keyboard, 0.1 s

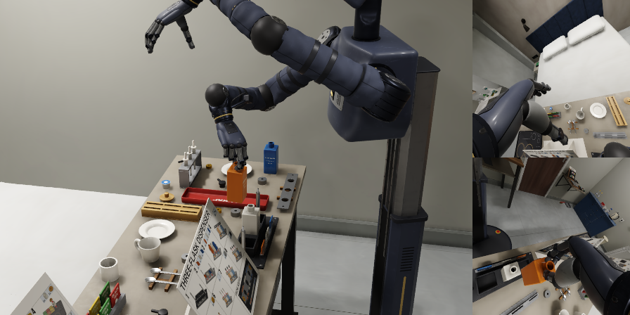R -14 878 1716, -1 100 1, 45 1 -89, 15, tips 15 31 124, 24 60 126, 6 61 125, -10 43 56, -22 41 51. L -197 506 1736, 0 100 0, 99 0 14, 96, tips 15 12 123, 21 -106 124, 4 -106 125, -13 -107 122, -28 -104 102. Base. Camera 1183, -1 45 89, 100 2 0

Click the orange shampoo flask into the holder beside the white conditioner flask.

R> d7 f11 s12 q1 x15
